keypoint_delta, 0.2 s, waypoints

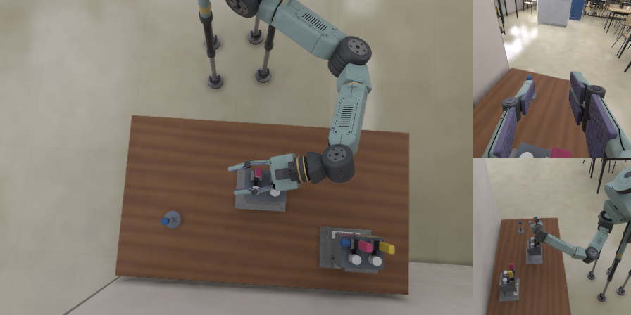R 10 831 41, -93 34 -13, -17 -8 98, 48. Base. Camera 1146, 0 99 12, 100 0 0

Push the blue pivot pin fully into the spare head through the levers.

R445503490517514481503514479 B500500500
